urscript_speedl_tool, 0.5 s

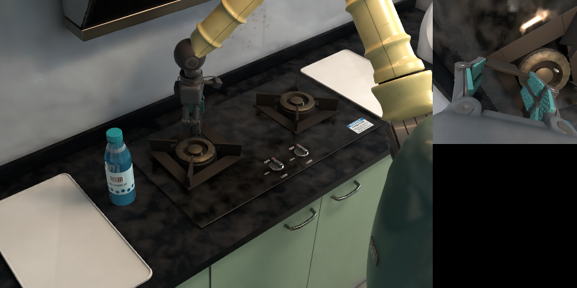R -64 960 1325, 2 99 10, -10 10 -99, 82. Base. Camera 1040, 0 62 78, 100 0 0

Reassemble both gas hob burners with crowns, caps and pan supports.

speedl(in_tool([0.000, -0.010, 0.053, -0.23, 0.00, 0.00]), a=5)
rq_move(91)
set_base([0.000, 0.000, 0.000])
